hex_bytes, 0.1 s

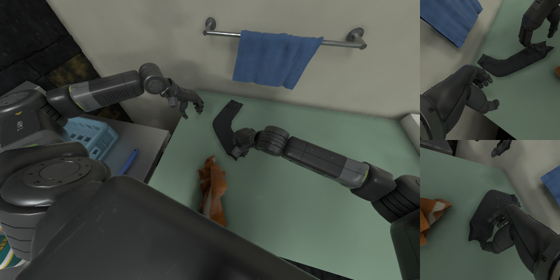R 120 530 312, 0 100 1, -37 -1 93, 51, tips 15 14 125, 21 80 125, 4 80 125, -13 80 122, -28 82 109. L -83 446 437, 0 100 0, -85 0 -52, 46, tips 15 -16 124, 21 -77 125, 4 -77 125, -13 -78 121, -28 -80 109. Base. Head 26 54. Camera 578, -1 83 56, 100 1 0

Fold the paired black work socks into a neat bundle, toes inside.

8077FB83F7D78048228E28008008008008008008008008008008008008007F1800800800800800800800857800800800800800800800800800800800800800800800800800800800800
